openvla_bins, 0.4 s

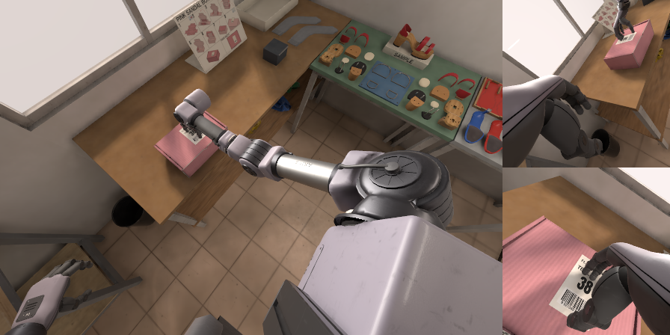R -270 -166 848, 7 55 83, -79 -47 38, 65, tips 15 4 124, 24 85 126, 5 84 125, -14 86 122, -36 85 110. L -455 308 497, -9 25 96, 27 94 -22, 52, tips 15 -13 124, 23 -80 125, 5 -80 125, -14 -81 121, -35 -81 109. Base. Camera 1676, 0 -36 -93

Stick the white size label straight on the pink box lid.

128 125 122 128 128 128 172 128 129 128 128 128 128 128 130 128 128 128 128 128 128 128 128 128 128 128 128 128 138 128 128 128 128 128 128 128 128 128 128 128 128 128 128 128 128 128 128
